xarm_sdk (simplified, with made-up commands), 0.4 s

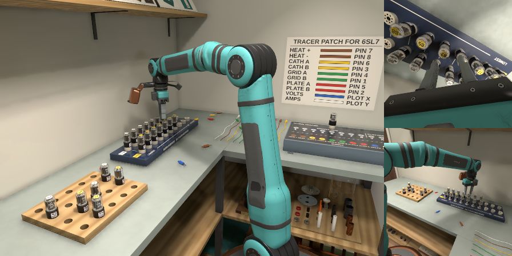R 510 -506 144, -1 -1 -100, -40 91 0, 42. Base. Camera 227 745 514, 11 -94 -33, -99 -11 -2
arm.set_servo_cartesian([509.5, -506.4, 143.9, -179.8, -0.6, -156.2])
arm.set_gripper_position(321)
base.move(0.0, 0.0, 0.0)

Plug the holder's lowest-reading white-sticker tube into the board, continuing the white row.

arm.set_servo_cartesian([542.9, -401.2, 143.7, -180.0, -0.3, -156.2])
